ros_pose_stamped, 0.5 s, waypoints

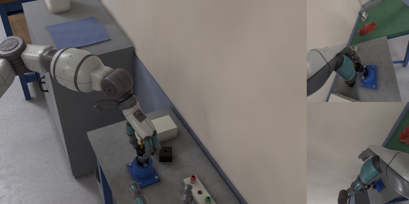R 692 -182 361, 23 96 17, 92 -16 -36, 119, tips 21 -14 152, 30 130 154, 6 130 155. L 747 150 140, 0 0 -100, -54 84 0, 32, tips 21 -32 153, 34 -84 154, 9 -84 154. Base. Camera 491 -685 1123, 25 71 -66, 94 -34 0
right_pose: {position: {x: 0.6916, y: -0.1821, z: 0.3613}, orientation: {x: -0.570, y: -0.298, z: -0.505, w: 0.576}}
right_gripper: {position: 0.1190}
right_thumb: {thumb_x: 0.0213, thumb_y: -0.0136, thumb_z: 0.1519}
right_index: {index_x: 0.0299, index_y: 0.1296, index_z: 0.1536}
right_middle: {middle_x: 0.0057, middle_y: 0.1303, middle_z: 0.1545}
left_pose: {position: {x: 0.7468, y: 0.1498, z: 0.1403}, orientation: {x: -0.280, y: 0.960, z: -0.002, w: 0.001}}
left_gripper: {position: 0.0322}
left_thumb: {thumb_x: 0.0211, thumb_y: -0.0317, thumb_z: 0.1529}
left_index: {index_x: 0.0341, index_y: -0.0845, index_z: 0.1544}
left_middle: {middle_x: 0.0085, middle_y: -0.0841, middle_z: 0.1544}
base: {forward: 0.0000, left: 0.0000, turn_left: 0.000}

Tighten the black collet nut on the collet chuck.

right_pose: {position: {x: 0.6911, y: -0.1822, z: 0.3615}, orientation: {x: -0.569, y: -0.298, z: -0.505, w: 0.576}}
right_thumb: {thumb_x: 0.0212, thumb_y: -0.0135, thumb_z: 0.1519}
right_index: {index_x: 0.0300, index_y: 0.1295, index_z: 0.1536}
left_pose: {position: {x: 0.7458, y: 0.1500, z: 0.1402}, orientation: {x: -0.160, y: 0.987, z: 0.000, w: -0.001}}
left_gripper: {position: 0.0173}
left_thumb: {thumb_x: 0.0216, thumb_y: -0.0461, thumb_z: 0.1498}
left_index: {index_x: 0.0322, index_y: -0.0758, index_z: 0.1524}
left_middle: {middle_x: 0.0085, middle_y: -0.0760, middle_z: 0.1514}
